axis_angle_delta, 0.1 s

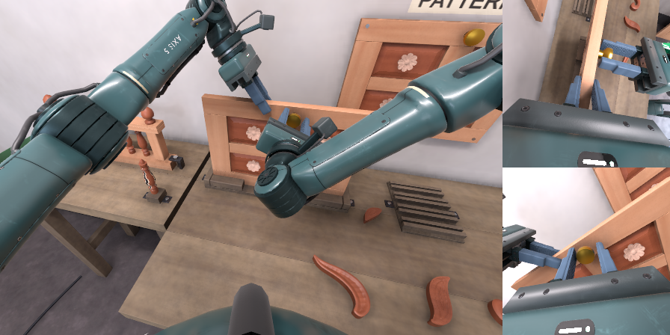R 530 -94 263, 97 -25 2, -22 -90 -37, 38. L 574 -34 274, -14 -56 -82, -97 23 0, 20. Base. Head 0 42. Camera 113 0 500, 74 0 -67, 0 -100 0

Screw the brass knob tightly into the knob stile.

right position: 0.0 0.1 -0.1; rotation: -0.96 0.29 0.00 6.8; gripper: 4.6
left position: 0.0 0.0 -0.1; rotation: 0.40 0.89 -0.21 0.2; gripper: 0.0
base: 0.0 0.0 0.0
head: 0.0 -0.2
